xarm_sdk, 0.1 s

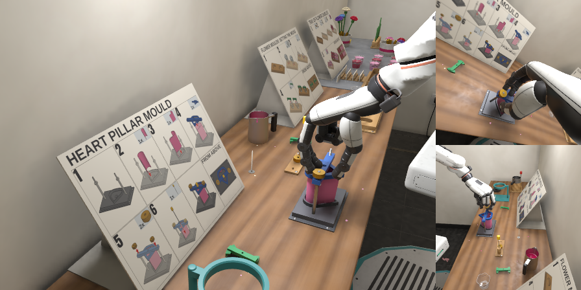R 298 437 136, 0 0 -100, 100 4 0, 31, tips 22 41 176, 35 97 179, 8 90 177, -14 57 94, -30 55 85. Base. Camera 25 1139 560, 56 -69 -46, -77 -63 0
arm.set_servo_cartesian([298.2, 437.2, 136.0, 179.9, 0.2, 92.3])
arm.set_gripper_position(193)
arm.move_thumb(21.8, 41.3, 176.2)
arm.move_index(35.0, 96.8, 179.1)
arm.move_middle(8.4, 90.3, 177.1)
arm.move_ring(-13.7, 57.0, 93.6)
arm.move_little(-29.9, 55.1, 84.8)
base.move(0.0, 0.0, 0.0)

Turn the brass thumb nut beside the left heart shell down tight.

arm.set_servo_cartesian([311.5, 435.3, 135.5, 180.0, 0.6, 92.2])
arm.set_gripper_position(178)
arm.move_thumb(21.7, 41.7, 176.4)
arm.move_index(32.9, 90.9, 177.5)
arm.move_middle(8.9, 91.8, 178.1)
arm.move_ring(-13.8, 57.0, 92.8)
arm.move_little(-29.5, 55.1, 85.0)
